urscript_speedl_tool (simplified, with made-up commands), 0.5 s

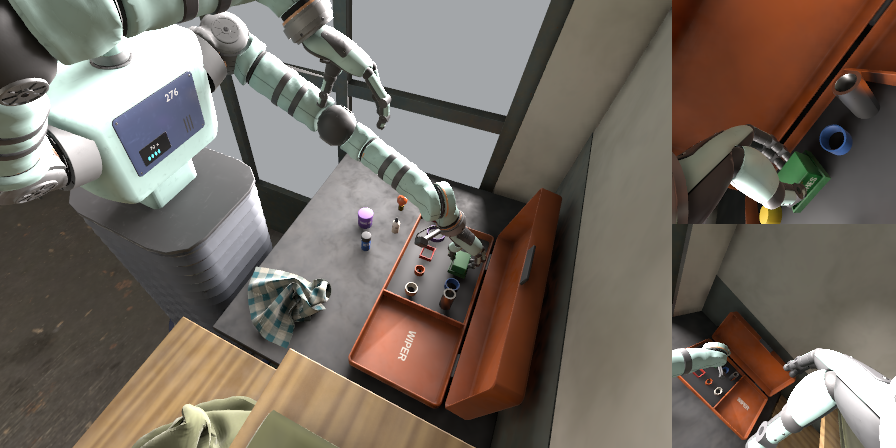R 13 300 462, 0 100 0, 88 0 -47, 81, tips 13 -10 103, 18 89 104, 3 90 105. L 284 746 492, 6 99 12, -89 0 46, 29, tips 13 -17 104, 18 -58 105, 3 -59 105. Base. Camera 1527, -3 77 64, 100 3 0

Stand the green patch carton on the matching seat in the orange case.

right: speedl(in_tool([0.000, 0.000, 0.000, 0.00, 0.00, 0.00]), a=5)
right: rq_move(0)
right: set_thumb([0.000, 0.000, 0.000])
right: set_index([0.000, 0.000, 0.000])
right: set_middle([0.000, 0.000, 0.000])
left: speedl(in_tool([-0.001, -0.001, -0.005, 0.00, 0.00, 0.00]), a=5)
left: rq_move(147)
left: set_thumb([-0.002, 0.028, 0.004])
left: set_index([0.002, -0.018, 0.003])
left: set_middle([0.000, -0.013, 0.002])
set_base([0.000, 0.000, 0.000])
